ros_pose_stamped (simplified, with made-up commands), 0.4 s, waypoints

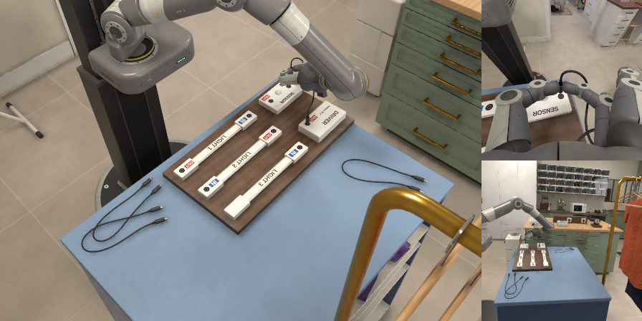R 436 315 981, -87 20 -45, 22 97 0, 3, tips 0 -16 159, 30 108 171, 0 11 161, -30 94 176. Base. Camera 1172 -621 1988, -46 43 -77, 72 70 -3
pose: {position: {x: 0.4362, y: 0.3151, z: 0.9810}, orientation: {x: -0.097, y: -0.846, z: -0.058, w: 0.522}}
gripper: {position: 0.0035}
thumb: {thumb_x: 0.0000, thumb_y: -0.0159, thumb_z: 0.1589}
index: {index_x: 0.0303, index_y: 0.1076, index_z: 0.1705}
middle: {middle_x: 0.0000, middle_y: 0.0109, middle_z: 0.1613}
ring: {ring_x: -0.0303, ring_y: 0.0939, ring_z: 0.1760}
base: {forward: 0.0000, left: 0.0000, turn_left: 0.000}

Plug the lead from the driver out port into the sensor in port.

pose: {position: {x: 0.4261, y: 0.3203, z: 0.9629}, orientation: {x: -0.098, y: -0.837, z: -0.061, w: 0.534}}
gripper: {position: 0.0000}
thumb: {thumb_x: 0.0000, thumb_y: 0.0021, thumb_z: 0.1469}
index: {index_x: 0.0303, index_y: 0.1046, index_z: 0.1725}
middle: {middle_x: 0.0000, middle_y: -0.0181, middle_z: 0.1403}
ring: {ring_x: -0.0303, ring_y: 0.0909, ring_z: 0.1780}
base: {forward: 0.0001, left: 0.0000, turn_left: 0.000}
